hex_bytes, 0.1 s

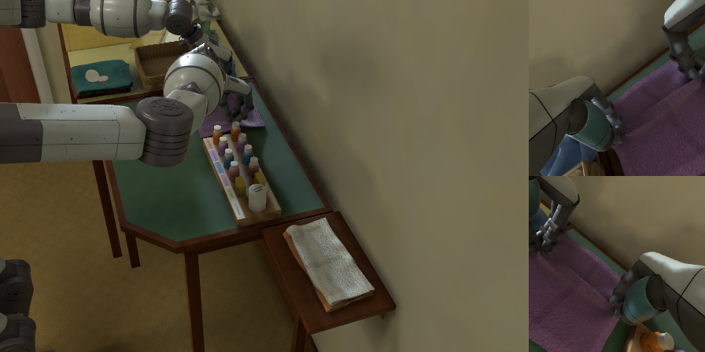R -64 1086 1437, -5 100 -2, 88 6 48, 0, tips 21 51 153, 30 71 156, 6 72 153. L -122 1086 1617, -5 100 -3, -98 -6 -21, 0, tips 22 -47 154, 31 -65 156, 6 -64 154. Base. Camera 1134, 2 68 73, 100 -3 0

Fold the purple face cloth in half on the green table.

8007FF7D1800800800FFF8008008008008008008008008007FB8057D2800800800FFF800800800800800800800800800800800800
